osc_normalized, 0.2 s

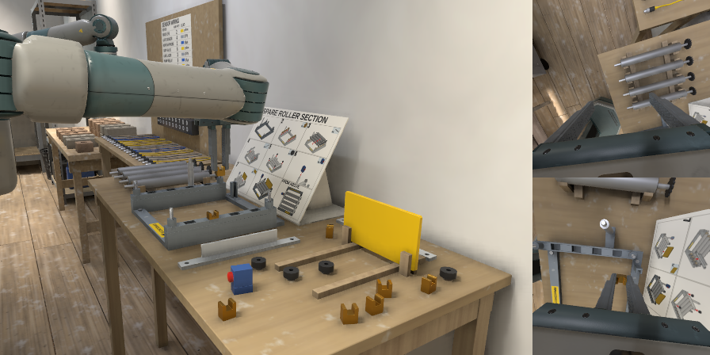R 661 51 117, 0 0 -100, 98 -22 0, 23. L 514 436 249, 0 0 -100, 95 -31 0, 128. Base. Camera -27 -907 375, 65 72 -24, 74 -67 1

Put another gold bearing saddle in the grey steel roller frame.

[-0.018, 0.162, -0.090, 0.010, -0.005, 0.034, 0.83, -0.001, 0.002, 0.000, 0.000, 0.000, 0.000, -1.00, 0.000, 0.000, 0.000]
